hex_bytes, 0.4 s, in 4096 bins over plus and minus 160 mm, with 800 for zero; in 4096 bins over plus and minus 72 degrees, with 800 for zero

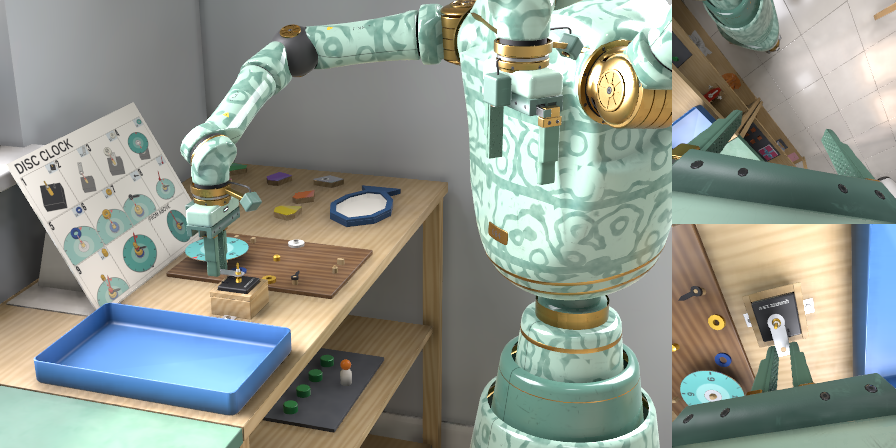R -225 750 1779, 0 100 -1, -35 -1 -94, 17. L 217 430 1335, 0 100 0, 40 0 -92, 110. Base. Camera 825, -1 36 93, 100 3 0

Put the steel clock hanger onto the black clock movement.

7FB7FE898800800800FFF800800800800800800000800800800
